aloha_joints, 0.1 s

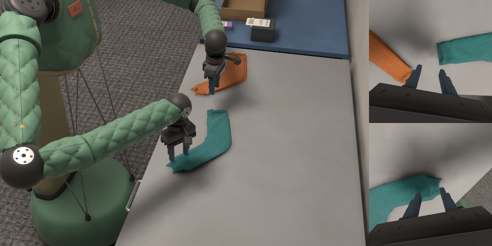R joints 52 61 -71 122 67 -86 97, 608 -292 835, 0 1 -100, -63 -78 0, 46. L joints 55 37 -69 116 64 -100 65, 643 77 873, 0 0 -100, -12 -99 0, 44. Torso joints 716. Base. Camera 960 -1402 1919, -22 74 -63, 96 28 -1
[0.958, 0.644, -1.209, 2.032, 1.109, -1.743, 1.140, 0.40, 0.902, 1.059, -1.237, 2.121, 1.163, -1.506, 1.699, 0.42, 0.716, 0.000, 0.000, 0.000]

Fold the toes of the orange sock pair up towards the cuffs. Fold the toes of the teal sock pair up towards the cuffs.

[0.956, 0.747, -1.224, 2.123, 1.137, -1.716, 0.906, 0.45, 0.922, 1.056, -1.221, 2.131, 1.189, -1.533, 1.705, 0.45, 0.716, 0.000, 0.000, 0.000]
